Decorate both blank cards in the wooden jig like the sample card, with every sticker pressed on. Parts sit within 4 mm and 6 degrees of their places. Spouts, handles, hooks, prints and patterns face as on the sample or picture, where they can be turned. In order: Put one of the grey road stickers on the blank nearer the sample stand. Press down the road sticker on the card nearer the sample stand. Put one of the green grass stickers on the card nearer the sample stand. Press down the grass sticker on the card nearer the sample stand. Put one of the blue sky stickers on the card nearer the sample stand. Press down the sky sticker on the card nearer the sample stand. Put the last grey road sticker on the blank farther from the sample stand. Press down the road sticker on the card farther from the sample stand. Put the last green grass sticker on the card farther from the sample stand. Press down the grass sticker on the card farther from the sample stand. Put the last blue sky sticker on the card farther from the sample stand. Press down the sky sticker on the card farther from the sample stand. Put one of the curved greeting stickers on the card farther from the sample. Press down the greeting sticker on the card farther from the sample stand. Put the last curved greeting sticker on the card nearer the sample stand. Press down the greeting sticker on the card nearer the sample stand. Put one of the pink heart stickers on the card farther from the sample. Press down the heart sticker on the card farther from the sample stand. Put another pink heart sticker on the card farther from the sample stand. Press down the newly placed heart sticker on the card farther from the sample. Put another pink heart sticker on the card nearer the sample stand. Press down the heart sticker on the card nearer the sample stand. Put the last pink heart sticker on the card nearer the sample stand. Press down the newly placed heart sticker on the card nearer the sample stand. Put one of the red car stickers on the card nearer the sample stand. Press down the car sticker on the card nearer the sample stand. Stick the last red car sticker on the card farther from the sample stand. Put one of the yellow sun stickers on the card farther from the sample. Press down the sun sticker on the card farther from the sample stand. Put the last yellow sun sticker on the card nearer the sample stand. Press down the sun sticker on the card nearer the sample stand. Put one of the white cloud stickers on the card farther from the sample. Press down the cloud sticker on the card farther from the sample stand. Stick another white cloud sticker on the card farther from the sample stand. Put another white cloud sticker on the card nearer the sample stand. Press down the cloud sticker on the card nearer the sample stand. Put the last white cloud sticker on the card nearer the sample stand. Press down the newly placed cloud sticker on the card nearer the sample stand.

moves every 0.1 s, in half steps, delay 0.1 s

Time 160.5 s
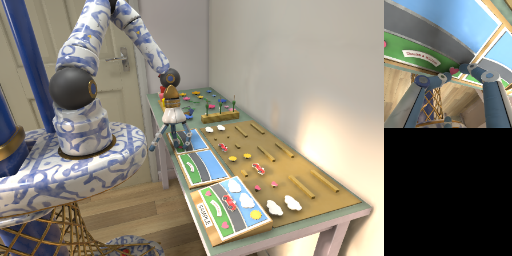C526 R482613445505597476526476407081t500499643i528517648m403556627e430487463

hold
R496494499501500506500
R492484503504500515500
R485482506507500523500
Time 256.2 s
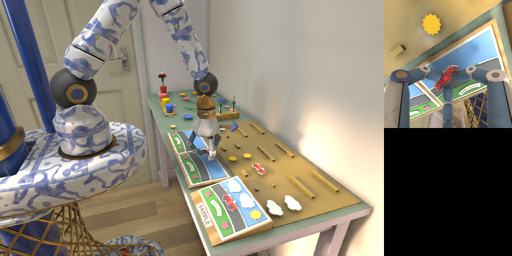C526 R510611422501600499427500432028t500478633i519511632m482510632e468478426

R476506472500538500500
R481508477500538500500
R486512486500536500500
R493508495500522500500
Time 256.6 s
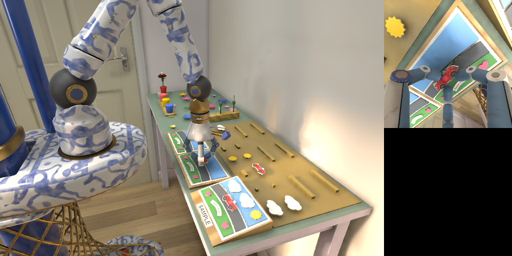C526 R505612416501600499411501454028t500478633i519511632m482510632e468477425

R498502498500508500500
hold
hold
R499504504500500502500
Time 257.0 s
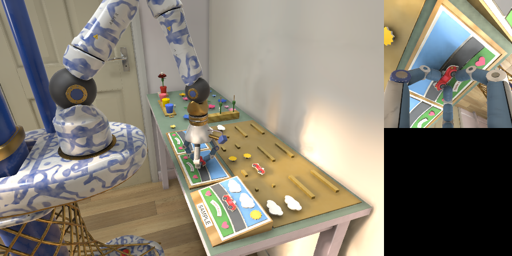C526 R504613416501600499407501464028t500478633i519511632m482510632e468477425

R499510508502500502500
R499512506502500502500
R498510502
R498506500
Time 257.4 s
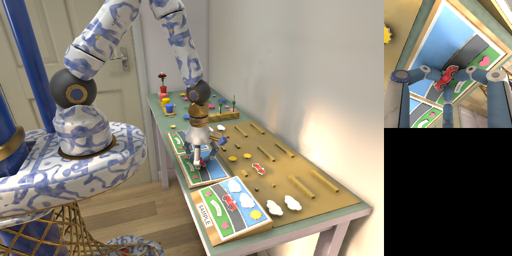C526 R504615417500600500407500464028t500478633i519511632m482510632e470478426

R500504500
hold
hold
R500500500
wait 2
Rt500498500i502501501m498501501
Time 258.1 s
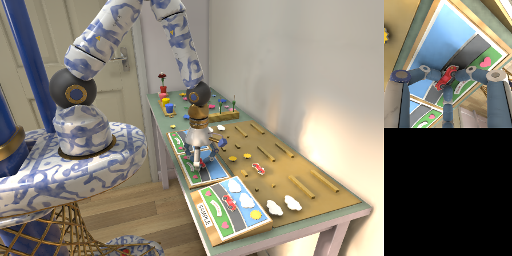C526 R504616417500600500407500464028t500478633i519511632m482510632e471479426

Rt500495500i505503501m495503501
Rt500493501i506503501m493504501
Rt500494500i505503500
Rm496502500
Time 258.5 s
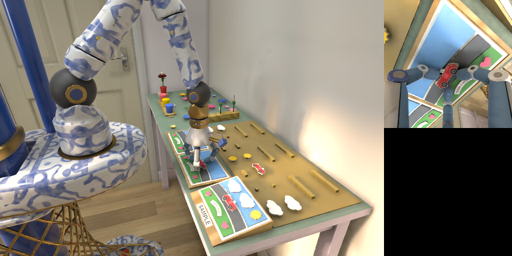C526 R504616417500600500407500464036t500473633i523513633m478513633e471479426

hold
hold
hold
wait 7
R500502498500492500500
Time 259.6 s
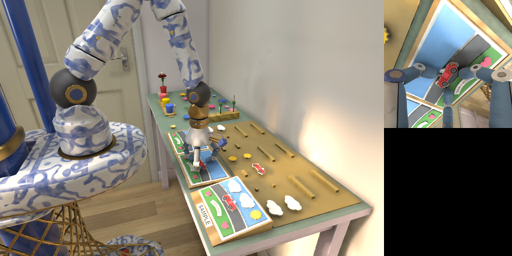C526 R504616417500600500407500464044t500470633i526515632m474515633e471479426

R501502496500486500500
hold
R500500498500496500500
R500500500m500501500
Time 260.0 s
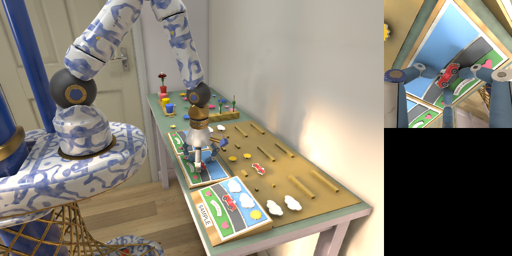C526 R504616416500600500409500458044t500470633i526515632m474514633e471479425

hold
Rt500501500i498499500m503499500
Rt500503500i496497500m504498500
Rt500506500m504497500
Rt500503499i498499499m502499499
R500500500t500504498i496498497m504498497
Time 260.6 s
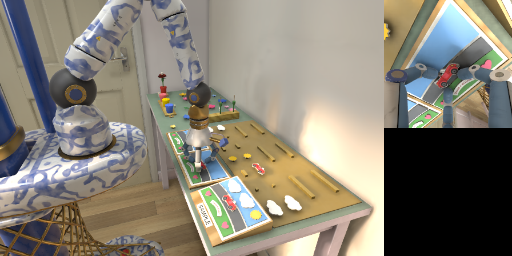C526 R504616416500600500409500458038t500473633i523513633m477513633e471479425

Rt500504498i495497497m505497497
Rt500501499i498498499m502499499
Rt500502499i499497499
R500500500m502498499
R500502500t500504499i498496499m503497499
hold
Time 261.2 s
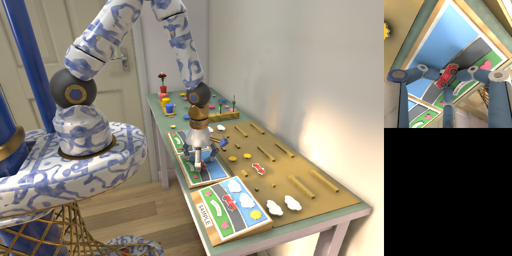C526 R504616416500600500409500458033t500474632i521513631m480512631e472479425

Rt500505499
Rt500505498i497495498m504497498
Rt500506498i496495498m505496497
Ri496494498
hold
Ri497494498
hold
Rt500505498i499495498m504496497
Ri499495499m503496498
R500502500500502502500t500504498i500495499
R500500500500504502500
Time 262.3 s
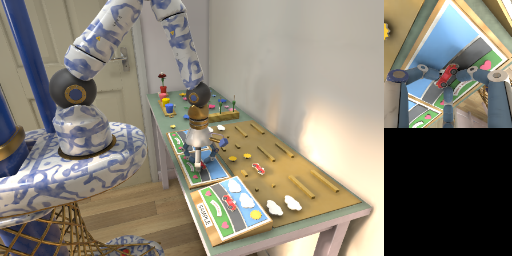C526 R504616416500600500409500458032t500474632i520513632m480512631e472479425

R500500500500506500500
R500500500500506500500t500504499i501496500m501497499
R500500500500506500500t500503499i501497500m500497499
R500500500500506500500i501498500
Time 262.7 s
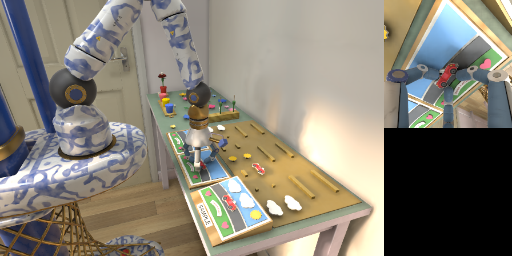C526 R503616416500600500408500461033t500474632i520512632m481512631e471479425

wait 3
Rt500504499
hold
hold
R500500500
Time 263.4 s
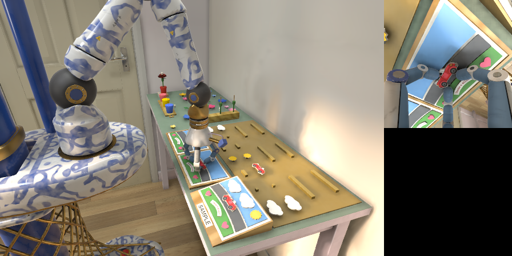C526 R503616416500600500407500463033t500474633i521512632m480512632e471479425

R500498500
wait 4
R500498500t500503498m501498499
hold
R500498500
hold
R500498500
hold
hold
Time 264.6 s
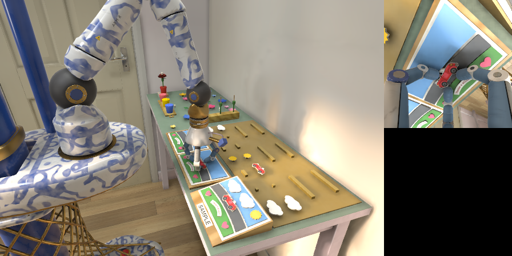C526 R504615416500600500407500463033t500474633i522512632m480512631e471479425

hold
R500502500
R500504500
hold
R500502500
R500502500500496500500
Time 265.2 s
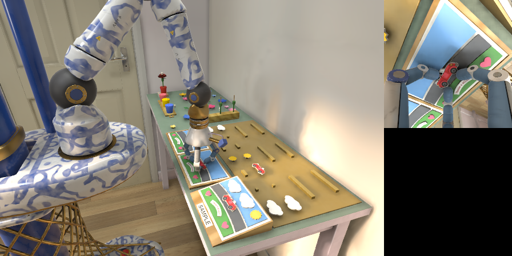C526 R504616416500600500407500463033t500474633i522512632m480512632e471479425

R500502500500492500500i499498499m501497499
R500502498500490500500t500504498m502497498
R500502498500490500500t500505498i497496498m503496498
Rt500506498i496495498m505496498
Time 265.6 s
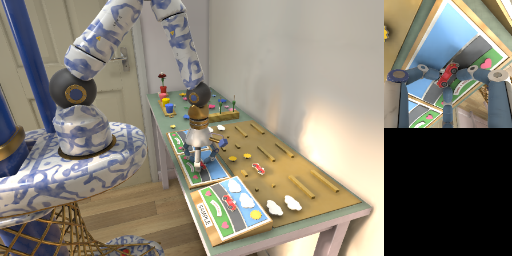C526 R503616416500600500409500459033t500474632i521513632m479511631e471479425

Ri496494497m506496497
hold
Rt500505498i497494498m505497497
hold
Ri499494498m504498498
R500500500502498498500t500504498
R500500500503498496500
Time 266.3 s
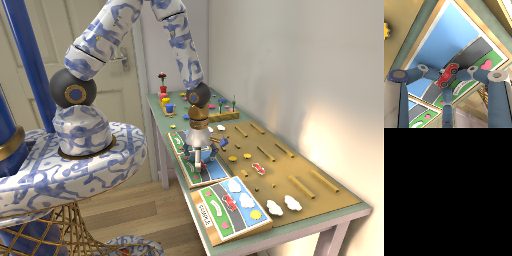C526 R503616416500600500410500457033t500474632i520513632m479511631e472479425

R500500500503500496500
R500500500503500496500m503499498
R500500500503500494500i500495499
hold
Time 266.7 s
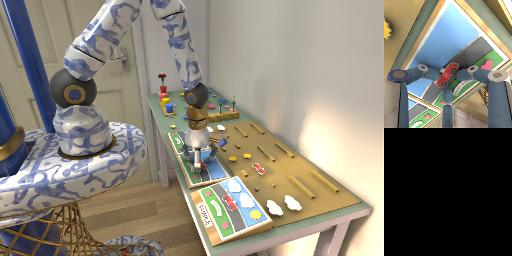C526 R503616416502600501410503457033t500474633i521513632m480511631e472478422

hold
Rt500504498
hold
Rt500505497i498494498m503498498
Rt500507497i495492497m506496497
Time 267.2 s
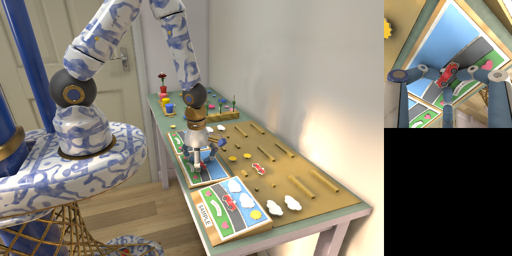C526 R503616416504600502410505457033t500474633i521513632m480511631e472478420

Rt500508496i495492496
Rt500509496i494491496m507495496
hold
hold
R502500500500500498500
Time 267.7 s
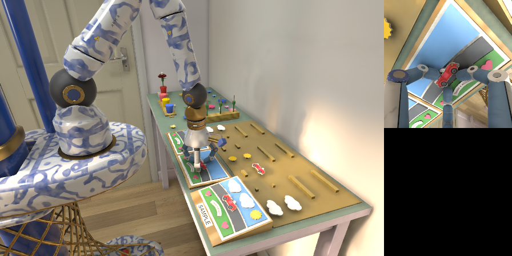C526 R503616416504600502410505457032t500474633i520513632m480511631e472478420

R500500500503500496500
hold
R502500500503498496500
R502500500t500508496i497492497m506497497
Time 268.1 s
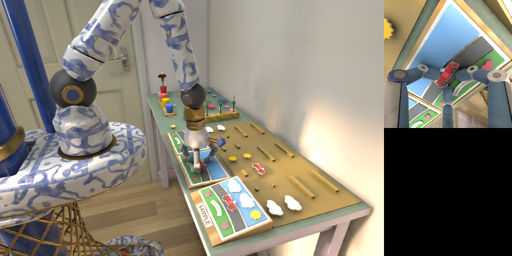C526 R503616416506600503410507457032t500474633i520513632m480511631e472477418

R502500500500500498500t500507496i498492498m505497498
Rt500508495i497491497m506497497
Rt500509495i496491496m507496496
Ri496490496
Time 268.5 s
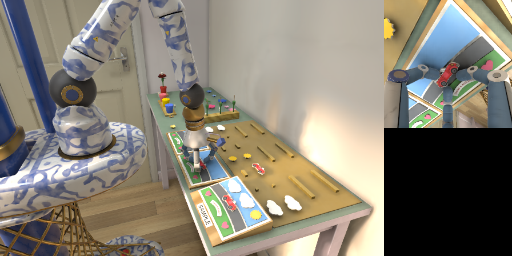C526 R503616416507600503410508457032t500475633i520513632m480511631e472477417

hold
R500500500500500498500
R500500498503500496500
hold
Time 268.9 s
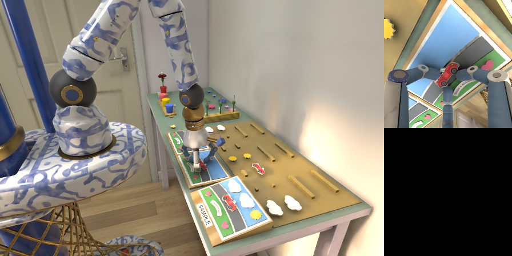C526 R503616416508600504410509458032t500474633i520513632m480511631e472477417

R500500500503498496500
hold
R502500500503500496500
R500500500503500496500
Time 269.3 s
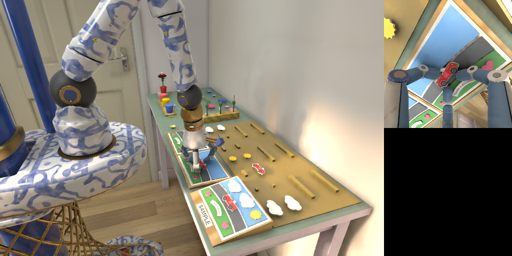C526 R503616416510599505410511457032t500474634i520513632m480511631e472476413

hold
Ri497491497m506497497
Rt500508495i498492498m505497498
R502500500500500498500t500509494i497491497m506496497
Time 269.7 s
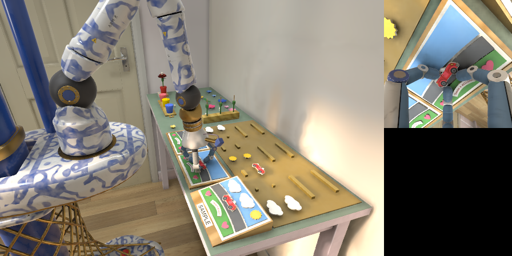C526 R503616416512599506410513458032t500474634i520513632m481511631e473476410

hold
hold
R502500500499498504500
R502500500497498506500
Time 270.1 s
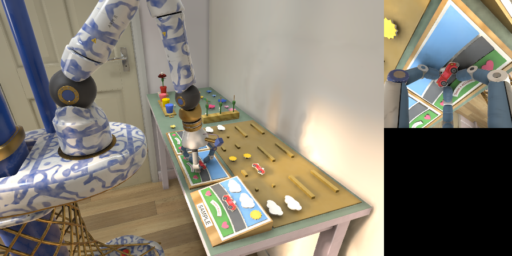C526 R503616416512599506410513458032t500474633i520513632m481511631e473476410

R502502502497500508500
R502502500497500510500
R502502500494500511500
R502502500494500511500
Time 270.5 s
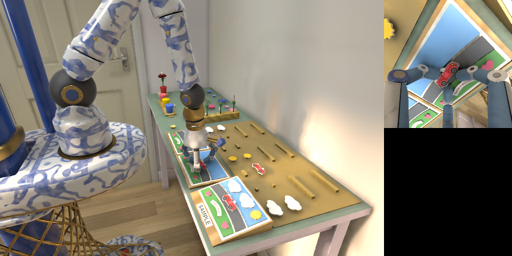C526 R503616416506600504410507457032t500474633i520513632m481511631e472477417

R502502500495500509500
R502502500495500509500
R500500500495498507500i496490496
R500500498497498508500
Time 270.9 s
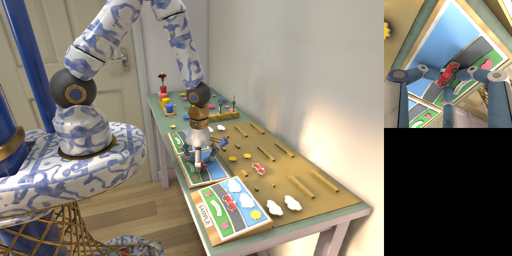C526 R503616416499600500410499457032t500475632i520513633m481512632e471479425

R500500498497500506500
R500500498497500506500
R500500498497500506500
R500500498497500506500
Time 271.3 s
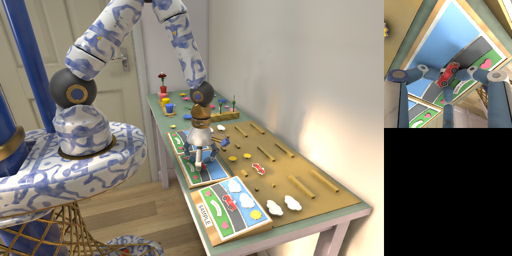C526 R503616416495600498410495457032t500475632i520513633m481512632e471481428

hold
hold
R500500498500500502500
R500500498497500504500
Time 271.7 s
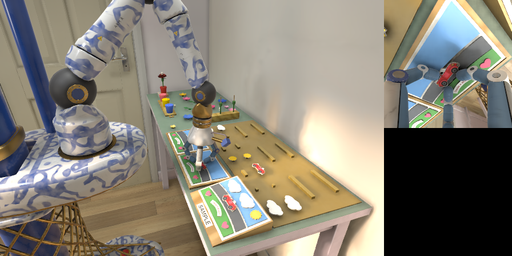C526 R503616416493600497410493457032t500475632i520513633m481512632e471481429

R500500498497500504500
R500500498497500504500
R500500498497500506500
hold
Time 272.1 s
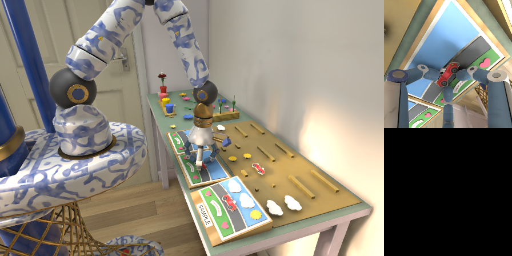C526 R503616416491599496410490457032t500475632i520513633m481512632e471482431

R500500498499500504500
R500500498499500504500
hold
hold
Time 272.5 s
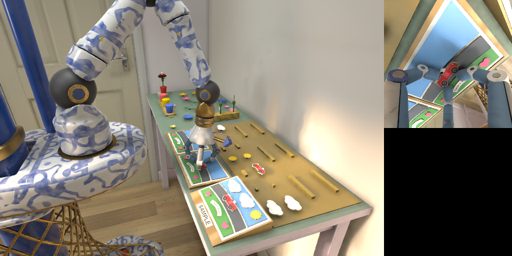C526 R503615416488599495410487457032t500475632i520513633m481512632e472483432

Rt500506498i497492496m504496497
Rt500502499i499497499m501499499
Rt500499500i501500500m499500500
Rt500498500i501501500m499501500
Rt500498500i503501500m498501500
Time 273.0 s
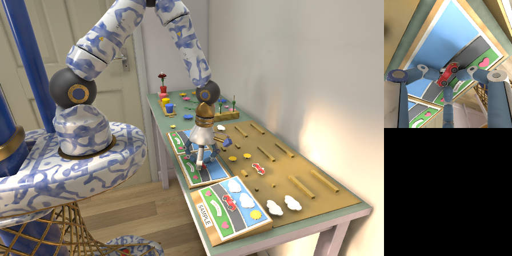C526 R503615416488599495410487457032t500474632i520513633m481512632e472483432

Rt500497500i503502500m497502500
Rt500497500i505502499m495503500
Ri504501500m495502501
Rt500499501
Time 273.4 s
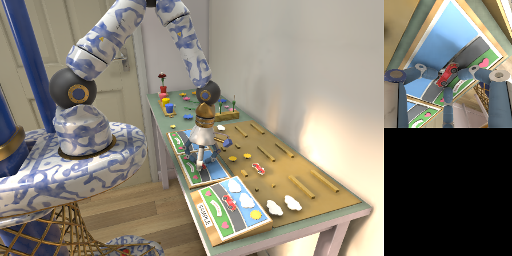C526 R503616416488599495410487457039t500471632i523515633m478513632e472483432

Ri501500500
hold
hold
R493488495
R483478489
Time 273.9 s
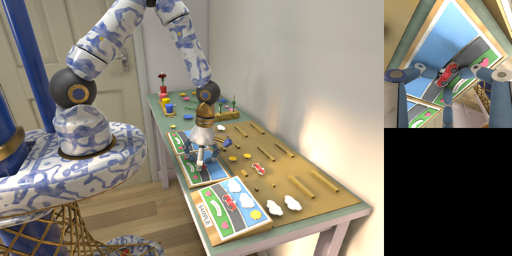C526 R503615416488599495410487457043t500470632i526515633m474514633e472483432

R474486484
R470502481
R480512487
R493516495
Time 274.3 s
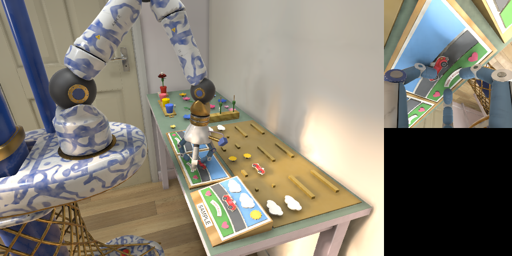C526 R499613413488599495410487457043t500470633i526515633m474514633e469480430

hold
R500506500
Rt500498502
hold
hold
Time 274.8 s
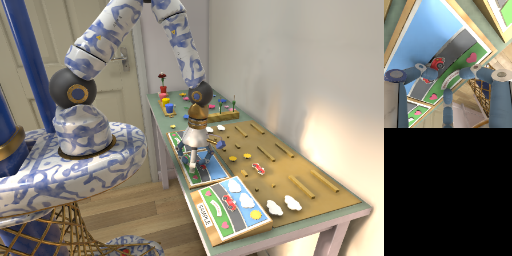C526 R498615413489599495410488457043t500472631i526515633m474514633e470481429

R498498500t500497503
R498492500498498502500
R500484500498486502500
R504478501498472502500
R508472499500464502500t500501499
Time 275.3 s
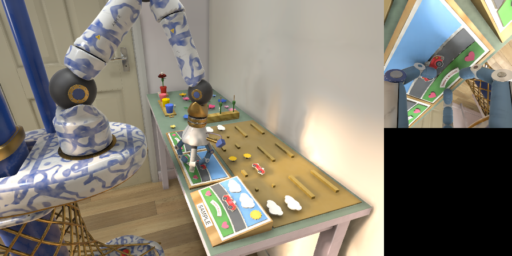C526 R498613413488599494412487454044t500469634i526515633m474514633e469480430

R514468498500462502500
R523472497498462500500
R533476497498462500500
R541484496498460500500
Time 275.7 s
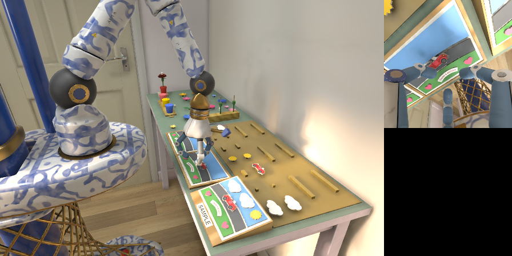C526 R501607412490599490428486433044t500470633i526515633m474514633e465476429

R543492494500460502500
R543498494500462502500
R545500495498462500500
R545500495498462498500
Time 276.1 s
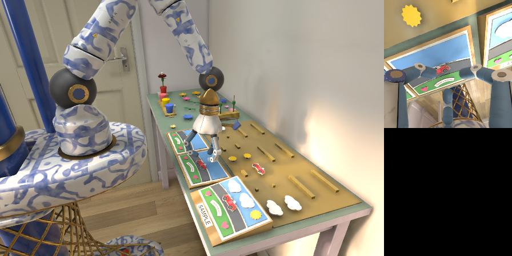C526 R509605411492599487450485415044t500470633i526515633m474514633e467478428

R543500494500462500500
R544500492500462500500e521506483
R544500492498460500500e519506483
R543500494498460500500e518508487
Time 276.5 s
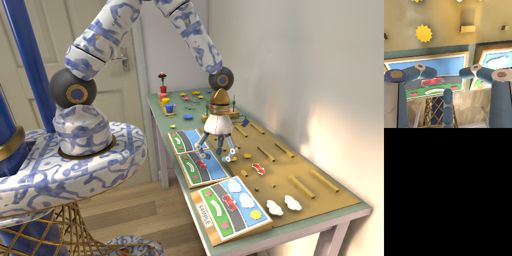C526 R519605410497599484475484405044t500470633i526515633m474514633e471480426

R545500495500462500500
R545500495500462498500
R545500495500462498500
R543500494500462500500
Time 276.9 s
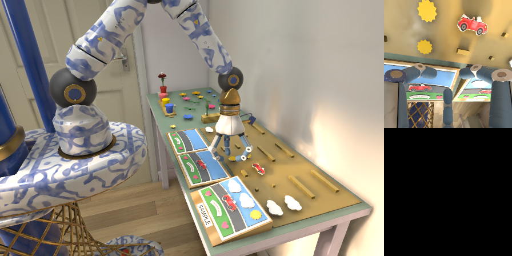C526 R529605408501599483503483401044t500470633i526515633m474514633e475482423

R544500492498462500500
R544500492498462500500
R543502494500460500500
R539508494500460500500
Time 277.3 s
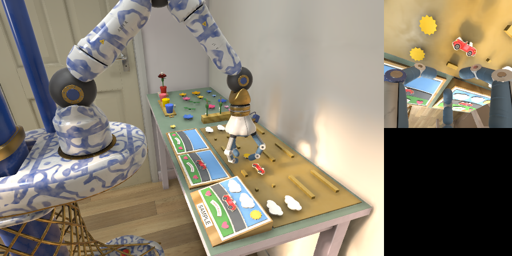C526 R538605407506598483530482406044t500470633i526515633m474514633e479484420

R535510495500462498500
R527514496500462498500
R519516497498462500500
R510514497498462500500
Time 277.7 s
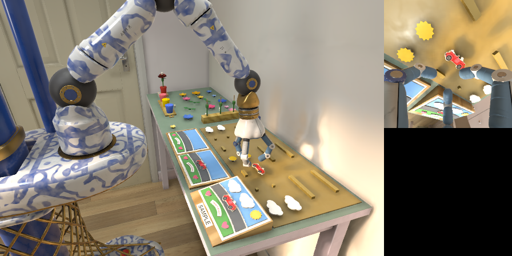C526 R545607406510598485555482419044t500470633i526515633m474514633e483487416

R504512499500464500500
R500508500500476500500
hold
hold
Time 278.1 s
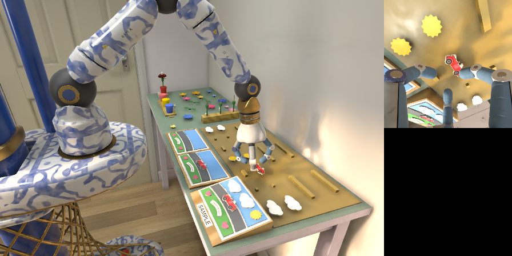C526 R547610405514598487573481434044t500470633i526515633m474514633e485488413

hold
Rt500507501i494496503m507496503
Rt500512506i501500505m493504505
Rt500513505i502501505m489507505
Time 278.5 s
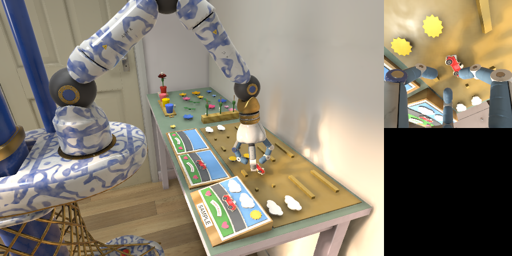C526 R547610406514598487573481435038t500473634i524514635m477513634e485488413

Rt500515502i506503505m483510505
Rt500518498i506503505m483510503
Rt500519495i506503504m482510501
Rt500515496i506503504m482511500
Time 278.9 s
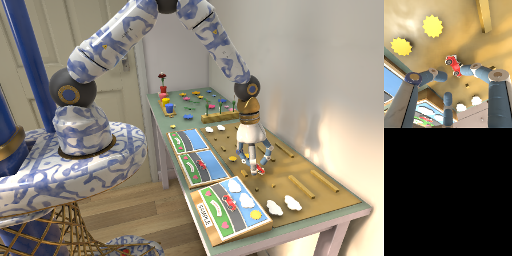C526 R547610406514598487573481434043t500493637i530517641m458524640e485488413

Ri506504504m482511498
Rt500503500i506504503m485509498
Rt500499504i505503502m488507498
Rt500497505m491505499
